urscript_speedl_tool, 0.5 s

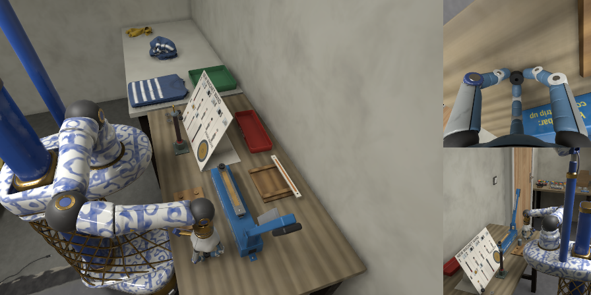R -70 869 392, 0 100 -1, 63 1 78, 25, tips 0 -22 145, 18 10 145, -17 9 145. Base. Camera 1642, -2 69 72, 100 2 0

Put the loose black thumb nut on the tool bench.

speedl(in_tool([0.010, 0.029, -0.068, 0.00, 0.00, 0.20]), a=5)
rq_move(199)
set_thumb([0.000, 0.000, 0.000])
set_index([0.002, 0.003, 0.001])
set_middle([0.000, 0.000, 0.000])
set_base([0.000, 0.000, 0.000])
